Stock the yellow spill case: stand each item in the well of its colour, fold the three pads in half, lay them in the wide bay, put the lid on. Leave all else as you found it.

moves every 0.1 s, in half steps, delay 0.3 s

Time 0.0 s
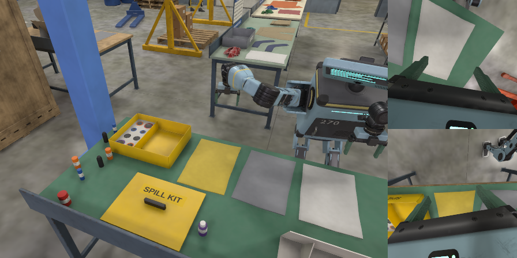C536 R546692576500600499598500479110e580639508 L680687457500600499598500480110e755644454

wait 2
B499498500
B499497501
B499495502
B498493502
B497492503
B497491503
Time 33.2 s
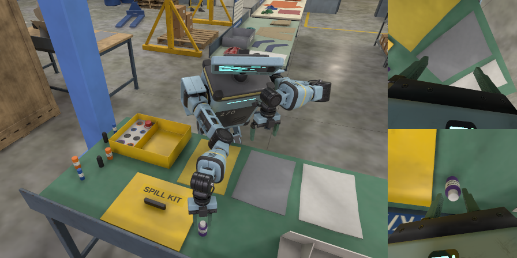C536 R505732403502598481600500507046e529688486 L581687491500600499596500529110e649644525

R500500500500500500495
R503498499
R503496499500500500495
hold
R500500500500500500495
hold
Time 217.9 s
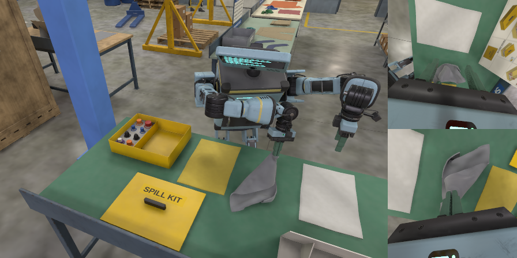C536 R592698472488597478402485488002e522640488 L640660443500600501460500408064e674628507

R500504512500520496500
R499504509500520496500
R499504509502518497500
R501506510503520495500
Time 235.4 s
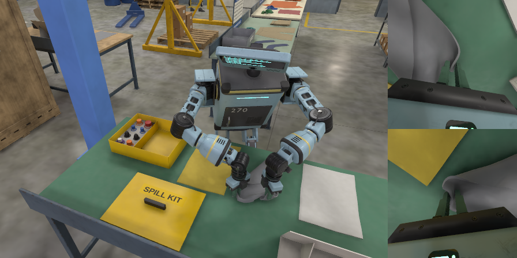C536 R548745453501600500582500557011e484667489 L585740445500600500519500402011e642663490

hold
hold
L498502499500500500497
hold
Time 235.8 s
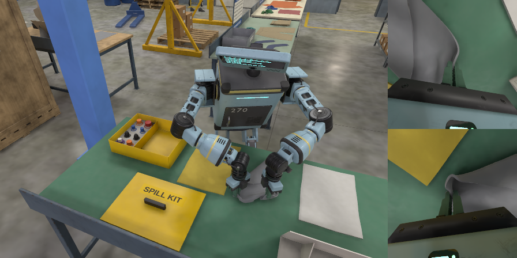C536 R548745453501600499582500557005e483667489 L585740445500600500519500402003e642663490

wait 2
L500500500
R495506497 L500498500
R495496497e498510503 L499488497e499492502
R496478495499500502500e495516511 L499470497e499482506
R498456496497500501500e496508519 L499452497498500499500e498468511
R499442497e498498522 L500442496e496458514
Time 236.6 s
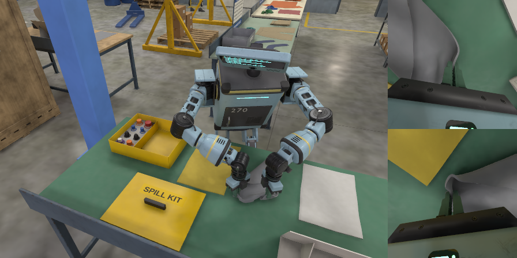C536 R548745453501600500582500557005e483667489 L585740445500600500519500402003e642663490

R498438499497502501500e501492522 L500440500497500501500e493456515
R498446499e506484520 L498444499e492458516
R500456500499500502500e511478521 L501454498e487462518
R500462500e514478523 L500462500e482464522
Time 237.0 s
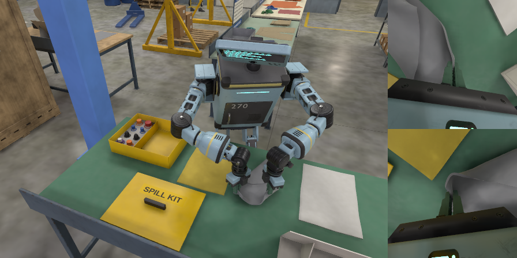C536 R548736452500600498582501557005e482668492 L585730444500600499519499402003e642656492

R500460500e517480526 L500460500e478464524
R501464503e519486530 L499464502e473470528
R500480504502500501500e526492534 L500482504503502499500e464480532
R500502507504500500500e526506530 L499502506e464496529
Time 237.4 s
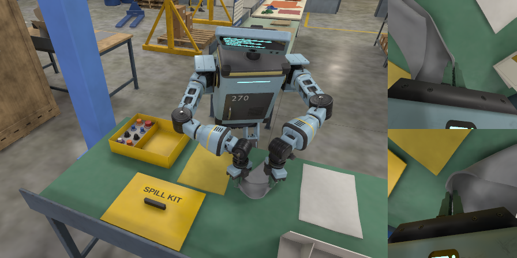C536 R548726451500600497582502557005e484664497 L585720444500600498519498402003e639647496

R499514506e516518519 L500514504503500499500
Re504518505 L501514503
R501500498
hold
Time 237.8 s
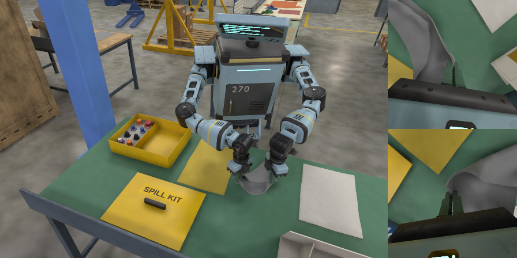C536 R548719452500600499582501557005e489662504 L585714445500600499518499402003e632643503

hold
hold
R500498500
hold
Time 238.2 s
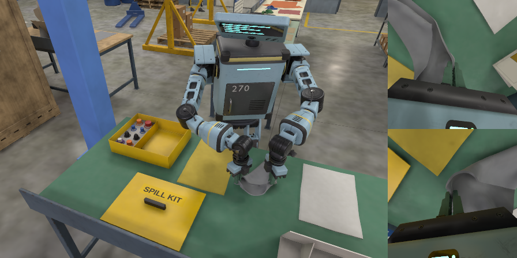C536 R548721452500600500582500557005e490664504 L585716445500600500519500402003e632644503

R500494500500498500500 L500494500
R501490503500496500500 L502490501500502500500
R504486505500494500500 L505484503500506500500
R505482508500492500500 L506478506500508500500
R505476510500488500500 L506474509500508500500
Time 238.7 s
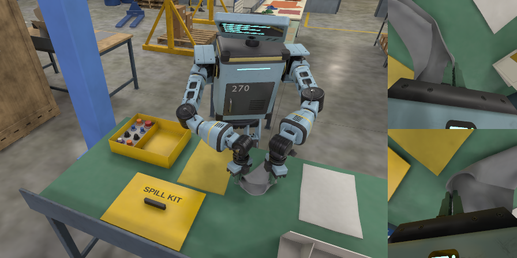C536 R548720453500600500582500558005e490664504 L585715445500600500518500402003e632644503

R507472511500486500500 L509470508500510500500
R509466512503484499500 L511464509502512501500
R508462514502482501500 L512460512502514501500
R510460515500480500500 L514456511500516500500
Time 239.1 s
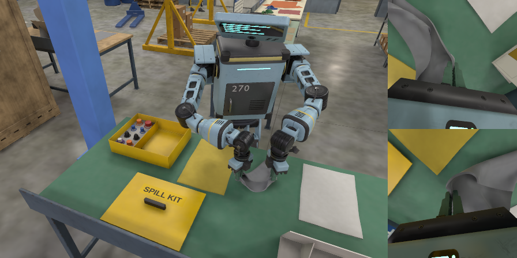C536 R549716454500600499577501563005e489663504 L586710446500600500513500401003e635641503

R510460518500480500500 L515452514500518500500
R510458515500480500500 L513450513500518500500
R510458515500480500500 L514452511500516500500
R511460516501480498500 L516454512500516500500
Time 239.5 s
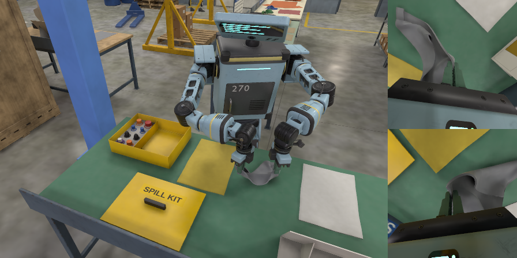C536 R551708458500600500568500573005e488660503 L589701449500600500502500400003e641636502

R513458517501480498500 L516454512500516500500
R515456518500480500500 L516452512500516500500
R515456521502480501500 L516452512500516500500
R516456519502478501500e503466490 L518454513500516500500
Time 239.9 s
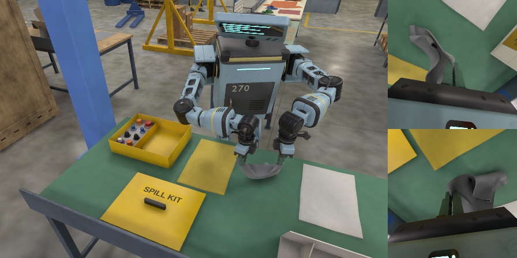C536 R553699461500600500556500583005e488656502 L592691452500600500489500401003e647630503

R516454519500480500500e502452489 L518454513500514500500
R518452520500486500500e502456492 L519454511500514500500
R522452522500492500500e509460494 L519452511500514500500
R523454523501500498500e510456492 L521456512503512499500
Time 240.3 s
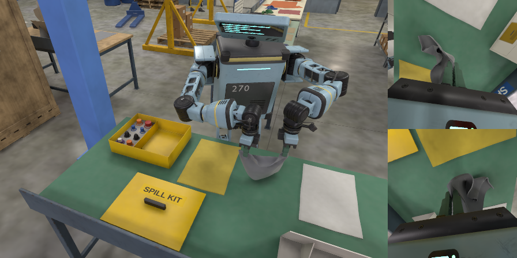C536 R556690466500600500543500590005e489651501 L596681454500600500478500402003e653624505

R524452522501506498500e511452493 L521454512500512500500
R526454523502508501500e515450495 L521454512500512500500
R528454524500508500500e516452496 L522454511500512500500
R528456524500508500500 L522456511500512500500
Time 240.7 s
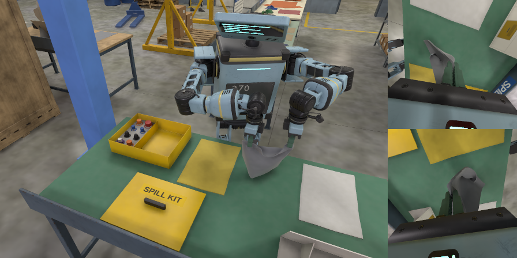C536 R560681470500600500539500592005e490641499 L599672457500600500470500405003e657619506

R526456523500508500500e521468496 L522456511500512500500
R529454522500508500500e522454499 L522454511501512498500
R529454522500508500500e521452501 L523456512501510498500
R528456524501508498500 L523456512500510500500
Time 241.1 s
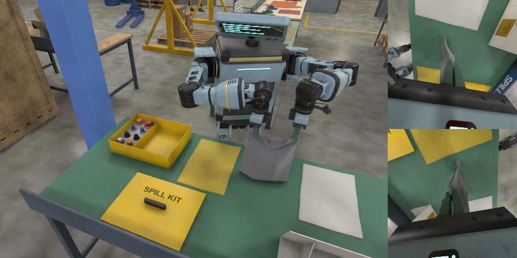C536 R567670476500600500545500589005e493632498 L604661460499600500460499408003e662615509

R528456524501508498500e522464502 L523456512500510500500
R529454522500508500500e525452506 L523454512500512500500
R529454522500508500500e526452507 L523456512500512500500
R528456524500508500500e526462507 L523456512500510500500
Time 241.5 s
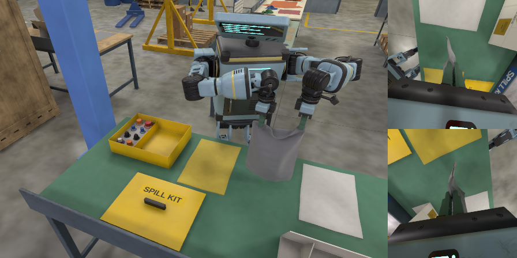C536 R573660481501600500551500586005e498623498 L609651462500600500453500412003e666610511

R528458524500508500500 L522456511500510500500
R528456524500508500500e527464509 L522456511500510500500
R527458521502508501500e525454513 L522462511501510498500
R527460521500508500500e524454515 L518464509500510500500e507470519
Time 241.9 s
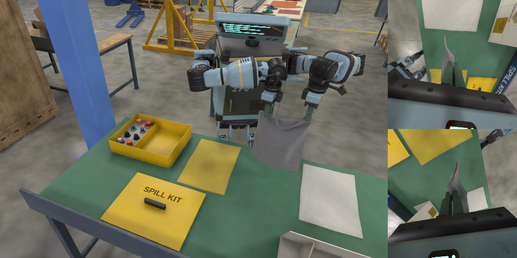C536 R578652485500600500555500584005e503614499 L614643465500600500447500415003e669606514

R524466519500508500500e522468511 L516468508500508500500e506468518
R518468516500506500500 L515468507500506500500e504474516
R513478513501504498500 L513480506500506500500e502484508
R513478510501504498500 L508480502e503482511
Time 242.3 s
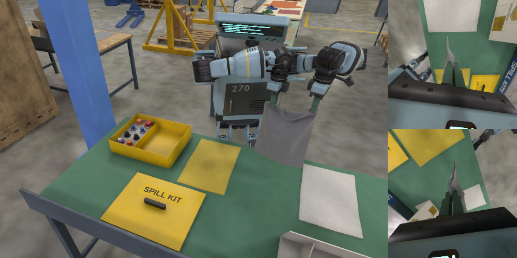C536 R584643490500600500560500580005e509605502 L618635467500600500441500419003e671602517

R509488505 L505490503500504500500e500486507
R505490503 L503492502e500488507
hold
L500500500
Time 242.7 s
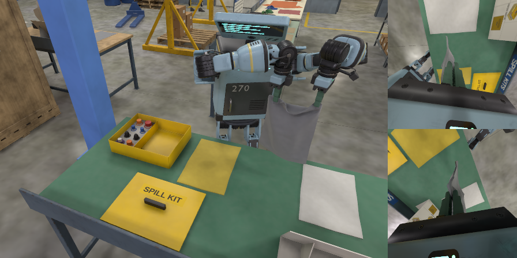C536 R588637494500600501563499578005e513601503 L621629468499600500438500422003e672597520

R500502500
hold
hold
hold
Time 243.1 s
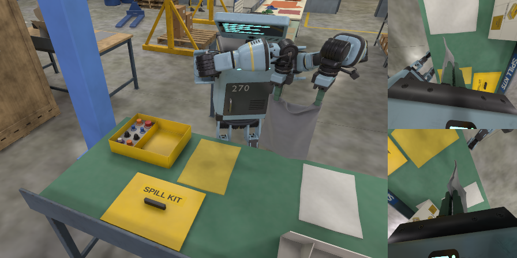C536 R588636494500600501563499578005e513600504 L621628468499600500437499423003e672596521

hold
hold
hold
hold
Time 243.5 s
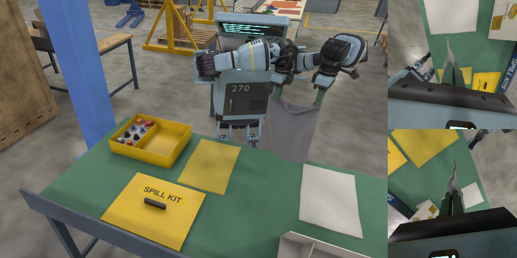C536 R588636494500600500563499578005e513600504 L621628468499600500437499423003e672596521

hold
B500500496
B500499489
B500499480
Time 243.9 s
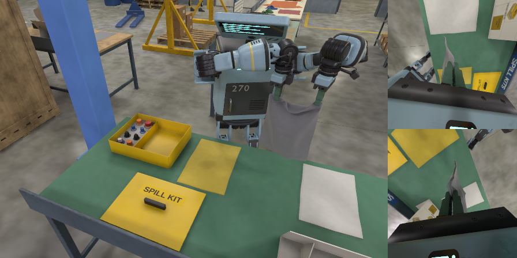C536 R588636494500600501563499578005e513600504 L621628468499600500437499423003e672596521

B500499472
L500500500 B500498465
B500497458
B500497451
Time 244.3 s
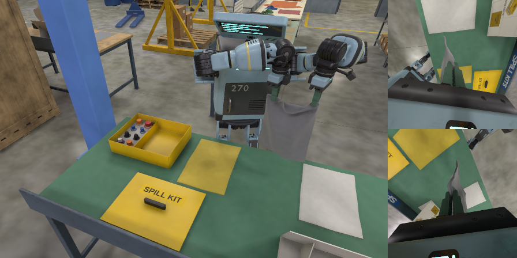C536 R584636493500600500566499575005e511600506 L616628466499600500434499425003e670596518

B500497444
B501497438
B501496433
B500496429
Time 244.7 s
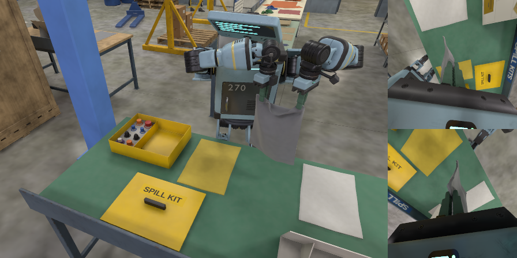C536 R572636493500600500574499567005e500600514 L601628462499600500425499433003e659596507

B500496425
R499498502499502502500 B500496422
B500495419
B500495417
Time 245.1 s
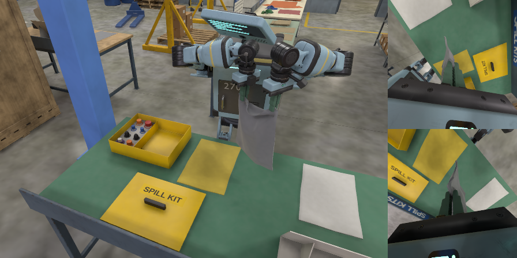C536 R549636495501600500588499548005e485600530 L570628459499600500412500452003e640596491

B500495417
B500496417
R502500501 B500496418
B500496419
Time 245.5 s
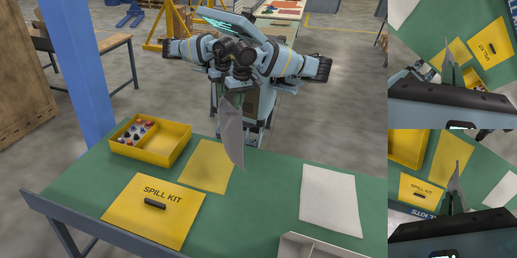C536 R525636504500600500597500525005e472600553 L537628463500600500403500475003e613596477

B501495422
B501495425
B500496429
B500497434
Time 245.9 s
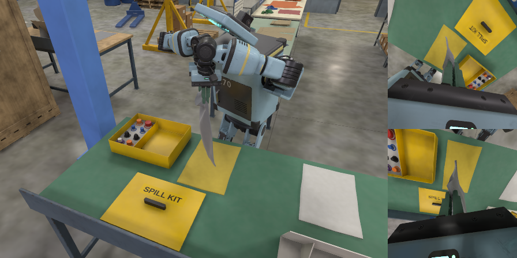C536 R505636518500600500600500500005e465600578 L506628476500600500400500499003e583596471

B500497439
B500497445
B500497451
B500497458
